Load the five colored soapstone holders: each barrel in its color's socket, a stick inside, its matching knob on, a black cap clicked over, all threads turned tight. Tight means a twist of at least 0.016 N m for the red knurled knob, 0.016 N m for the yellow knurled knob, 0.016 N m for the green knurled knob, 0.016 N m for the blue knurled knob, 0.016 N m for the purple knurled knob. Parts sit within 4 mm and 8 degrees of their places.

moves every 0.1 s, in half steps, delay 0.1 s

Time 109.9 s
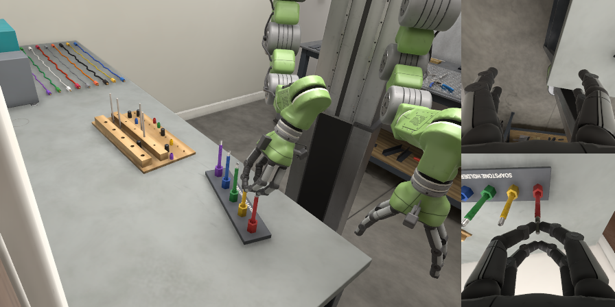C533 R523627409461591484537500407001t519491646i518509647m482505646r482494646e547596492 L594624366500600500424500565126t518574647i518426647m482426647r482574647e613580439

Rt500499500i500500499m500501500r500499500
R501496503t500499500i500501500m500501500r500499500
Rt500498500i500502500m500502500r500498500
Rt500498500i500502500m500502500r500498500
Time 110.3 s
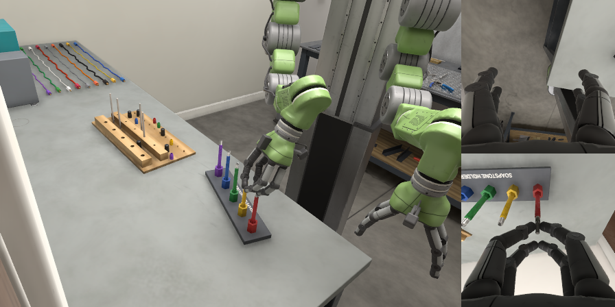C533 R523627409461591484537500407005t519489646i518510647m482507646r482492646e547596492 L594624366500600500424500565126t518574647i518426647m482426647r482574647e613580439

Rt500494500i500507500m500507500r500493500
Rt500494500i500507500m500509500r500491500
Rm500509500
hold
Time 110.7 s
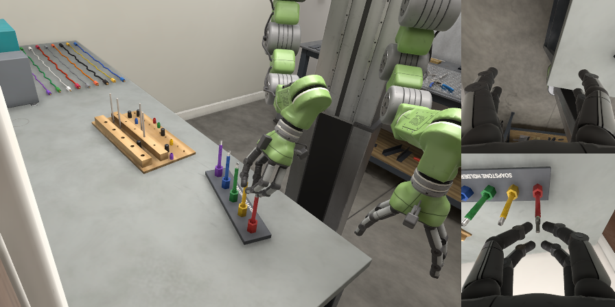C533 R523626409461591484537500407015t519484646i518515647m482512646r482487646e547596492 L594624366500600500424500565126t518574647i518426647m482426647r482574647e613580439

R499498504m500502500
R499486504
R498472503
R497460505
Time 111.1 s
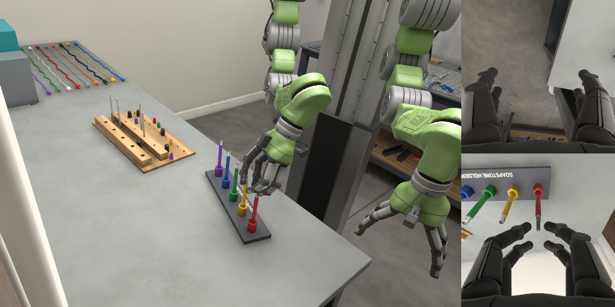C533 R523625409461591484537500407019t519482646i518518647m482517646r482483646e547595492 L594624366500600500424500565126t518574647i518426647m482426647r482574647e613580439

R492454512
R475458529502500497500
R460468548502500494500
R448482559502500494500
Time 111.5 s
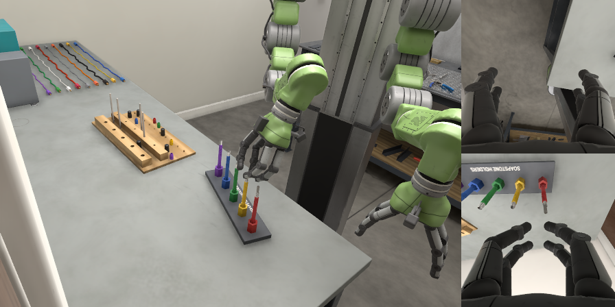C533 R520617412461591485537500407019t519482646i518518647m482517646r482483646e546593491 L594624366500600500424500565126t518574647i518426647m482426647r482574647e613580439

R439490567505500493500
R435498574506502492500
R431504576503502492500
R430508578503500492500
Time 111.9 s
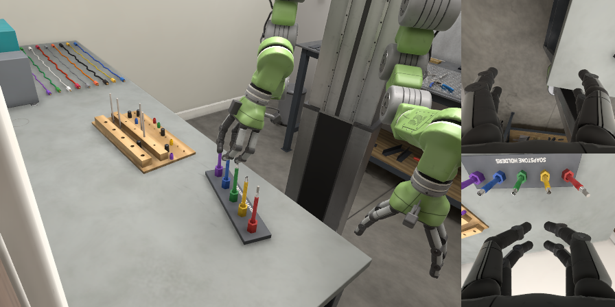C533 R506614428468594487537500407019t519482646i518518647m482517646r482483646e541594500 L594624366500600500424500565126t518574647i518426647m482426647r482574647e613580439

R429506580506500492500
R429506580506502492500
R429508580505502493500
R429508580505500493500
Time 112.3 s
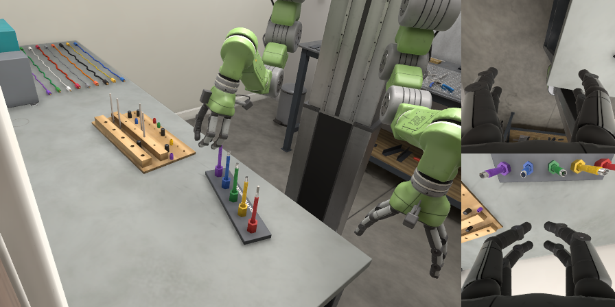C533 R490616445474596489537499407019t519482646i518518647m482517646r482483646e537596510 L594624366500600500424500565126t518574647i518426647m482426647r482574647e613580438

R429506580503500495500
R430506578502502497500
R431508579502502497500
R430506581
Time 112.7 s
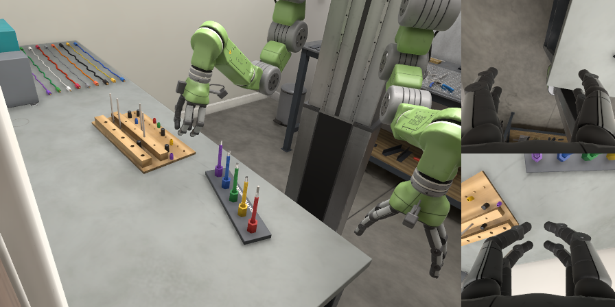C533 R475618462478597490537499407019t519482646i518518647m482517646r482483646e534596516 L594624366500600500424500565126t518574647i518426647m482426647r482574647e613580438

R431506579503500499500
R431506579502500501500
R431506579499500504500
R433504580497500508500
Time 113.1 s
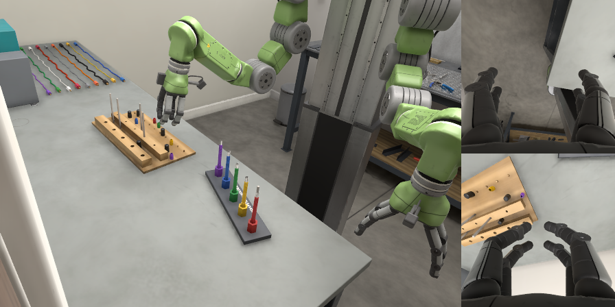C533 R459619479479597491537499407019t519482646i518518647m482517646r482483646e530596520 L594624366500600500424500565126t518574647i518426647m482426647r482574647e613580438

R433504580498502511500
R436504580498502513500
R437504578497500515500
R440506573494500515500
